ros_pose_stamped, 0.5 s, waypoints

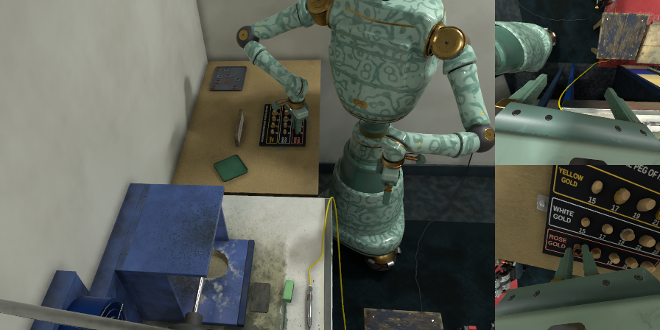R 254 -220 45, 1 -1 -100, -47 -88 0, 18. L 414 263 139, 0 0 -100, 93 37 0, 110. Base. Camera 1426 642 1358, -49 -49 -72, -63 77 -10
right_pose: {position: {x: 0.2535, y: -0.2200, z: 0.0448}, orientation: {x: 0.970, y: -0.241, z: 0.004, w: 0.003}}
right_gripper: {position: 0.0179}
left_pose: {position: {x: 0.4145, y: 0.2627, z: 0.1388}, orientation: {x: -0.563, y: -0.827, z: 0.000, w: 0.003}}
left_gripper: {position: 0.1100}
base: {forward: 0.0000, left: 0.0000, turn_left: 0.000}

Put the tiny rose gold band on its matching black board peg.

right_pose: {position: {x: 0.2541, y: -0.2193, z: 0.0271}, orientation: {x: 0.971, y: -0.241, z: 0.005, w: 0.002}}
right_gripper: {position: 0.0329}
left_pose: {position: {x: 0.4144, y: 0.2625, z: 0.1389}, orientation: {x: -0.563, y: -0.827, z: 0.000, w: 0.003}}
base: {forward: -0.0001, left: -0.0002, turn_left: 0.000}
